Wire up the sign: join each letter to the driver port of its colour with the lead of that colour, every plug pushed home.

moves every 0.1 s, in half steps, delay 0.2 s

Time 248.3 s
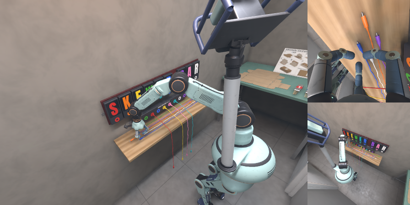C534 R453701438500600501526499597022t500481632i517509632m483510632e525591425

R500504500
R500516502498504500500
R500530502498510500500
R498544502500512500500
R498550502500512500500
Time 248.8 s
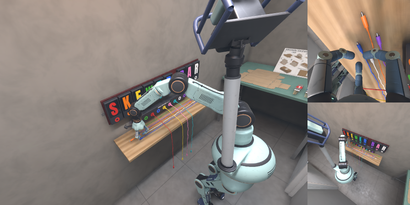C534 R453704438500600500528500596022t500481632i517509632m483510632e524592425

R498544502500508500500
R500534502500504500500
R500520500
R500510500
hold
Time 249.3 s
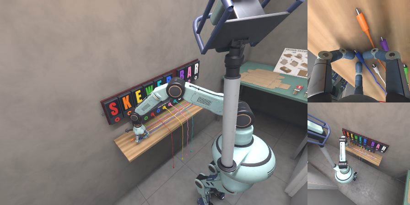C534 R452715439500600500535500594022t500481632i517509632m483510632e521599426

hold
Rt500505500i496498500m504497500
R500504500
Rt500505500i496498500
Rt500499500i499500500m501500500
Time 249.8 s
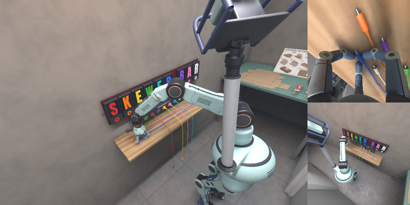C534 R452715439500600500535500594018t500483632i515509632m485509632e520600426

Rt500501499i496498498m504498498
Rt500503498i494497497m506497497
R500496498
R502486498
R505474495500498500500m504499498
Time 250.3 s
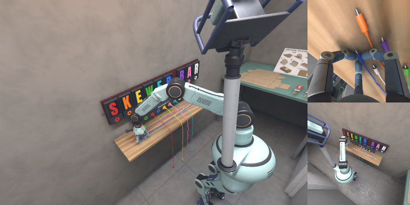C534 R452715439500600500535500594014t500485632i514508632m487507632e520600426

R512468488500496500500t500501500i496498498
R525474470500490500500
R540484452500484500500
R553492440500480500500m503499498
R555500436500480500500t500501499
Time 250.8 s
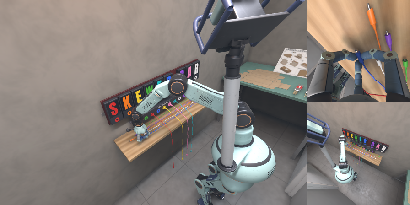C534 R456709434500600500530500595013t500487632i514507633m487506632e523593424

R547512449500484498500
R536520469498488498500
R520526487
R508526499m503500499
R504518503500500500500
